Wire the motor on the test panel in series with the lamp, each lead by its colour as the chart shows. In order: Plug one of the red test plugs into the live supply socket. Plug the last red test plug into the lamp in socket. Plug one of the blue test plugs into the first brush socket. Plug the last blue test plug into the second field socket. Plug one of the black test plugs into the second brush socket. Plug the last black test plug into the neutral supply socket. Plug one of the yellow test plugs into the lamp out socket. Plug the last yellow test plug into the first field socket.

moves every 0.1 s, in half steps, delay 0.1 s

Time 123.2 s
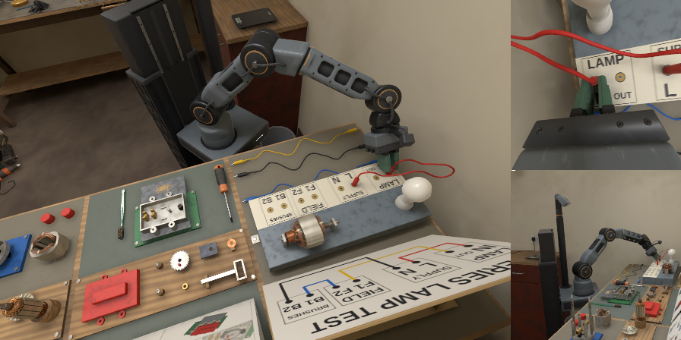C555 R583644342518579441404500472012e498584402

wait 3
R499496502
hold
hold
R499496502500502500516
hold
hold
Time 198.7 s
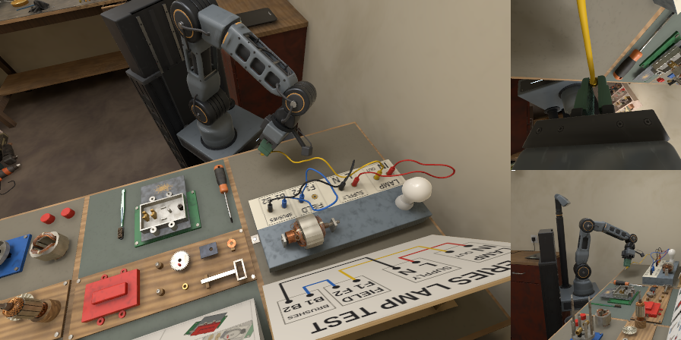C555 R496638360454588488452464420011e458563413

R542478470456518457500
R544480467460520455500
R548482462464524450500
R551486459468524449500
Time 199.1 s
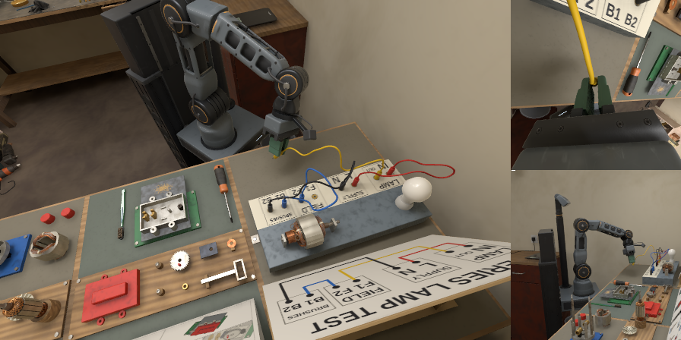C555 R505633353481591463429461441011e450562419

R552492455472524447500
R556496448475526447500
R558502439482526447500
R557510433488522453500
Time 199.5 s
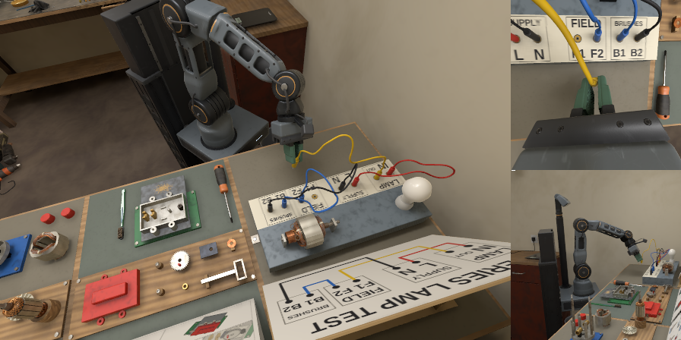C555 R517631343507583445409483463011e450562419

R548516435493514468500
R537520442498508487500
R523518454500504497500
R515514468
